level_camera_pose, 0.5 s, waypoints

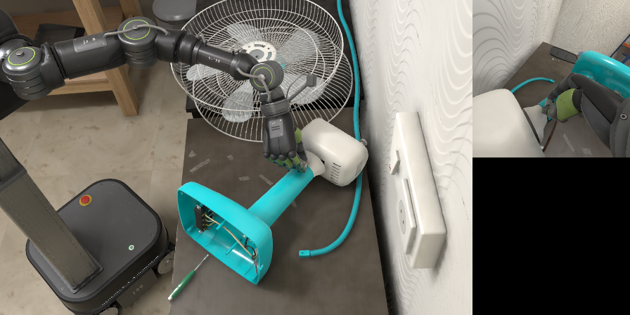R 20 997 730, 38 92 -10, -21 -2 -98, 7, tips 16 33 113, 19 64 112, 7 51 62, -12 48 55, -26 46 51. Camera 1102, -10 79 60, 99 13 0
R505749433538592490479498402007t500500500i500500500m500500500r500500500l500500500

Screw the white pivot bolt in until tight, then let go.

R506749432500600506566505425015t500496500i499508501m500499506r500498504l500499505
